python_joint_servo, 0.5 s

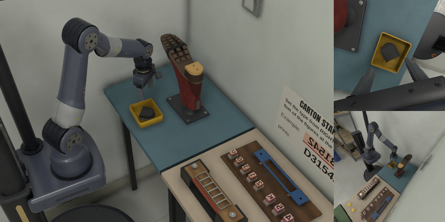R joints -25 31 92 -1 57 -105, 449 177 150, 0 -1 -100, -77 -64 0, 70. Torso joints 558. Base. Camera 3 -1059 1342, 28 65 -71, 90 -43 -3
arm.servo_j([-0.430, 0.538, 1.608, -0.009, 0.995, -1.825])
arm.gripper.move(0.070)
torso.move(0.558)
base.move(0.000, 0.000, 0.000)

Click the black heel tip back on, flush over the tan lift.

arm.servo_j([-0.438, 0.707, 1.681, -0.005, 0.751, -1.992])
